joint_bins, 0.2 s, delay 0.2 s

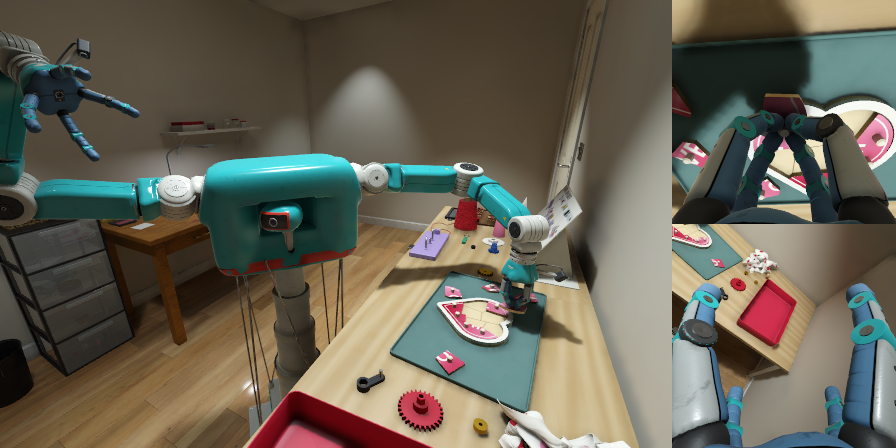R joints 47 90 30 111 -54 93 -71, 299 -334 580, 58 63 -53, 68 -72 -12, 126, tips 0 -73 123, 72 0 123, 0 72 123, -72 0 123. L joints 18 87 -30 95 -94 76 0, 371 561 69, 0 0 -100, 98 -21 0, 8, tips 0 11 123, 10 0 123, 0 -10 123, -11 0 123. Torso joints 455. Base. Camera 926 -108 570, -90 27 -33, 30 95 -4

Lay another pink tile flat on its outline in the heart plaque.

128 128 128 128 128 128 128 255 128 128 128 128 128 128 128 128 128 128 128 128 134 122 126 135 123 133 215 0 128 128 128 128 128 128 128 128 128 128 128 128 128 128 128 128
